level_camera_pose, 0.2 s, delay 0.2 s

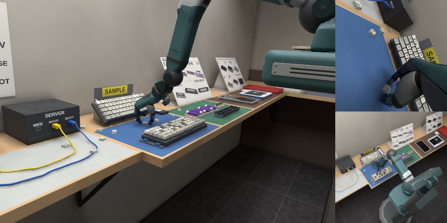R -77 302 982, 5 95 30, -98 0 19, 16, tips 15 25 125, 15 68 125, 6 44 74. Camera 1138, 1 25 97, 100 -6 0
R481576495505595530402500519016t500500500i500500500m500500500

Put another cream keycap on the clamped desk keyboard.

R481576495505595530402500519005t501509500i500494500m500500499
